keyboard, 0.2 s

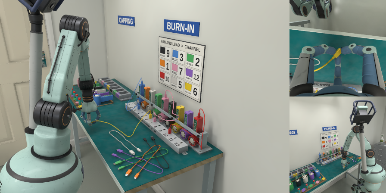R -317 646 1203, 3 100 -2, -9 2 100, 15, tips 0 -14 132, 16 9 131, -12 7 132. Base. Camera 683, 0 37 93, 100 1 0

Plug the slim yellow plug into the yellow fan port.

> a1 r10 w1 x14 index -1 -1 -1
